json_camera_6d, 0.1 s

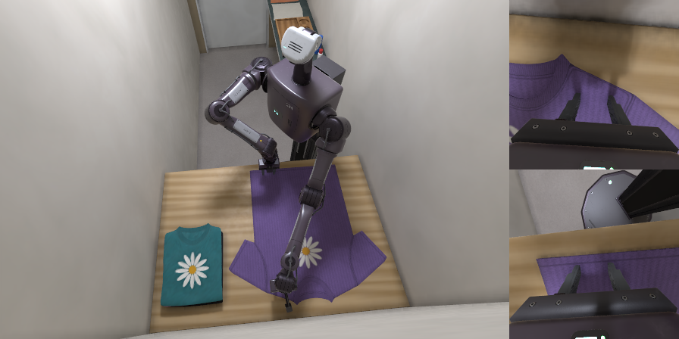R 80 17 1460, 3 49 87, 100 -7 1, 50. L 124 536 1161, 3 49 87, -100 8 -1, 50. Base. Camera 2075, -3 -50 -87
{"right": {"position": [0.080, 0.017, 1.460], "rotation": [-0.069, -0.868, 0.492, 0.997, -0.074, 0.009], "gripper": 0.050}, "left": {"position": [0.124, 0.536, 1.161], "rotation": [0.074, 0.865, -0.496, -0.997, 0.080, -0.009], "gripper": 0.050}, "base": [0.000, 0.000, 0.000]}

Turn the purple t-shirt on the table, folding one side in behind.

{"right": {"position": [0.079, 0.017, 1.462], "rotation": [-0.069, -0.868, 0.492, 0.997, -0.074, 0.009], "gripper": 0.050}, "left": {"position": [0.124, 0.537, 1.162], "rotation": [0.074, 0.865, -0.496, -0.997, 0.080, -0.008], "gripper": 0.050}, "base": [0.000, 0.000, 0.000]}
